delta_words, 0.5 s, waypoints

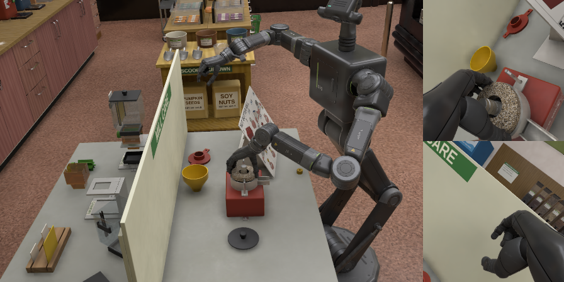R -85 772 1873, -46 87 -20, -80 -50 -34, 22, tips 15 21 124, 15 73 125, 7 43 74, -10 40 66, -22 39 60. L 66 987 1442, -1 100 -6, 85 -2 -53, 91, tips 13 6 124, 21 -100 125, 4 -100 125, -12 -96 122, -27 -96 107. Base. Camera 1133, -3 50 86, 100 7 0

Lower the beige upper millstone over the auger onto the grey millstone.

R right 1 away 1 tipaway 0 open 1t500500500i500500500m500500500r500500499l500500500 L down 3 near 1 tipaway 3 tipright 2 close 15t502468502i499520503m500511500r500504501l500499500 B500500500
